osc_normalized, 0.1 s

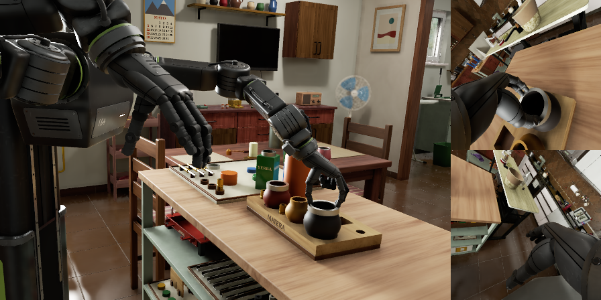R 357 -422 319, 0 0 -100, 98 -18 0, 81, tips 13 -10 103, 18 89 104, 3 90 105, -11 90 102, -24 88 86. L 617 27 121, 1 -1 -100, -100 6 -1, 50, tips 12 -9 104, 20 -71 105, 5 -71 105, -8 -34 55, -18 -32 50. Base. Camera 479 -873 426, -11 97 -21, 99 12 4

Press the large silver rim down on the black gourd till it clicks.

[0.000, 0.000, 0.000, 0.000, 0.000, 0.000, -1.00, 0.000, 0.000, 0.000, 0.000, 0.000, 0.000, 0.000, 0.000, 0.000, 0.000, 0.000, 0.000, 0.000, 0.000, 0.000, 0.003, -0.002, 0.071, 0.000, 0.000, 0.000, -0.65, 0.003, 0.042, -0.002, 0.000, -0.039, 0.000, 0.003, -0.039, 0.000, 0.000, 0.000, 0.000, 0.000, 0.000, 0.000, 0.000, 0.000, 0.000]
